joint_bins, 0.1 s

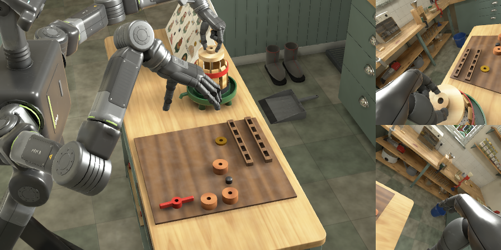R joints 111 44 -63 101 -101 104 -134, 457 -204 514, 7 -5 -100, 99 9 7, 96, tips 15 -12 123, 21 106 124, 4 106 125, -13 107 122, -28 104 102. L joints 75 68 -66 50 116 -76 -43, 497 536 224, -10 -24 -96, -91 42 -1, 16, tips 15 -26 124, 15 -69 125, 6 -45 63, -10 -43 56, -22 -42 51. Torso joints 381. Base. Camera 524 -1361 1357, -5 79 -62, 100 4 -4

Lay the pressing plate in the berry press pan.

128 128 128 128 128 128 128 255 128 128 128 128 128 128 128 128 128 128 128 128 128 128 128 127 128 128 128 128 129 128 1 128 128 128 128 128 128 128 128 128 128 128 128 128 128 128 128 128 128 128
